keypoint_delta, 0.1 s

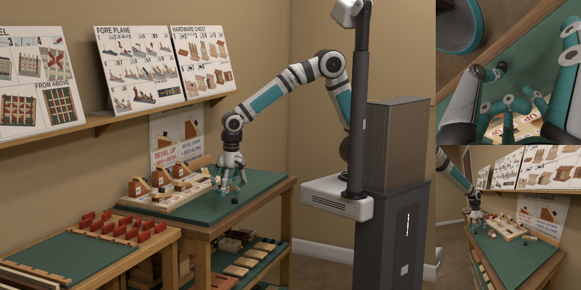R 38 589 1902, -5 100 -1, -86 -3 51, 52, tips 0 -28 146, 109 -35 131, 22 30 147, -22 30 146, 20 6 93. Base. Camera 1473, 0 22 98, 100 0 0

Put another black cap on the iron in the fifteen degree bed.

R514507489509499502501501505t500499499i502499498m501501500r500500500l500500500 B500500500
